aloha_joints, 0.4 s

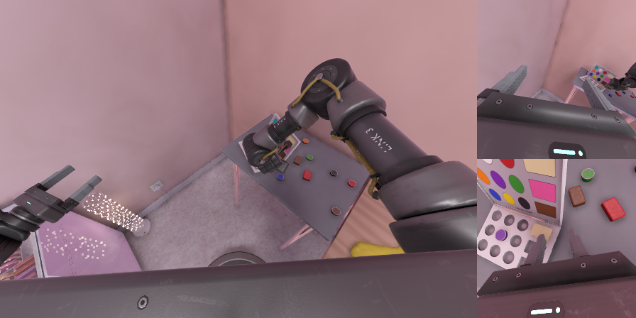R joints 95 -2 -139 103 -75 -29 61, 548 -211 57, 50 -43 -75, -65 -76 0, 44. L joints -27 30 56 132 -54 9 -116, 391 436 255, 91 -41 -7, -40 -91 9, 110. Torso joints 739. Camera 125 -4 647, 61 -3 -79, -6 -100 0
[-0.467, 0.526, 0.972, 2.310, -0.941, 0.155, -2.018, 1.00, 1.664, -0.029, -2.435, 1.790, -1.315, -0.499, 1.059, 0.40, 0.739]

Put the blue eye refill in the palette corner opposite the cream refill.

[-0.467, 0.524, 0.969, 2.309, -0.941, 0.154, -2.023, 1.00, 1.672, 0.037, -2.502, 2.024, -1.238, -0.788, 0.925, 0.40, 0.741]
